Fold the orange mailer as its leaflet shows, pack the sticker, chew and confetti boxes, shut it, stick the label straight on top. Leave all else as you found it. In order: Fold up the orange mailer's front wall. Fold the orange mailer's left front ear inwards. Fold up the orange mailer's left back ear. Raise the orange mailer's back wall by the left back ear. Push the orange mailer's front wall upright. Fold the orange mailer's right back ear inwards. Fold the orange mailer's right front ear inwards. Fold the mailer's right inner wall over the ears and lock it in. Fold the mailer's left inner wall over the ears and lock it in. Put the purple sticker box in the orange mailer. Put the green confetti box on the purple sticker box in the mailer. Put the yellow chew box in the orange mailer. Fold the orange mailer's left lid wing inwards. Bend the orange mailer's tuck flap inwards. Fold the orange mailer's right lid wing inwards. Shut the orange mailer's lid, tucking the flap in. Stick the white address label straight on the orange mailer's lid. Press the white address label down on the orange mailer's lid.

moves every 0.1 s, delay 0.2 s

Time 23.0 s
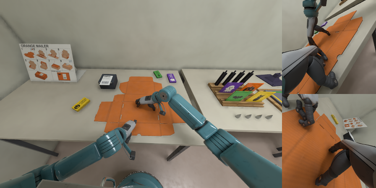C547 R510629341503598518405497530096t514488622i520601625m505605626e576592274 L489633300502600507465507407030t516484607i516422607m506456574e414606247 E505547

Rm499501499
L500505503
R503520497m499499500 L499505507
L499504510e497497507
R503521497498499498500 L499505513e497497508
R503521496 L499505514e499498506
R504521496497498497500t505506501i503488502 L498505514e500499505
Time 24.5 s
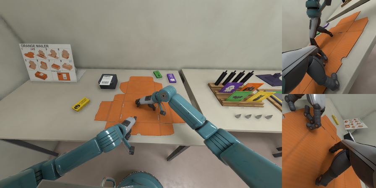C547 R510629341503598519404498528096t514488622i519601625m504605625e576592274 L489632305504599511464512408035t518489609i516422607m506456574e412605250 E505547

L500473525499492500500t496491495
L500475534497491501500
Ri507487503 L499483541496490501500t498493496
Ri507488503 L499494545496490501500
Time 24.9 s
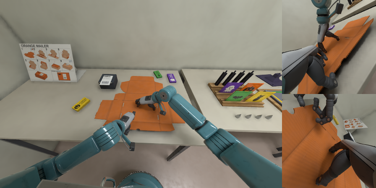C547 R510629341503598519404498528096t513489622i520600625m504605625e577592274 L488622309505599515471515406031t514485607i516422607m506456574e416606253 E505547

R503521495i506487503 L498504543497490501500t500499499
Ri506488502 L498510540498491501500t501501500e513495518
L498516533499493500500t501503501e507496512
L499519524500496500500t501504501
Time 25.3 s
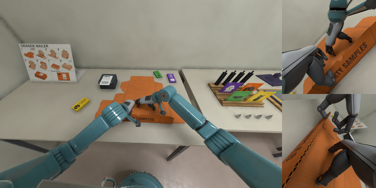C547 R510629341503598519404497528096t514489622i521600626m504605625e576592274 L488618325502600509484509402024t513478605i516422607m506456574e426605264 E505547

L499515514t500504501
Ri505488502 L499509506t500505501
hold
L499507501t501504501
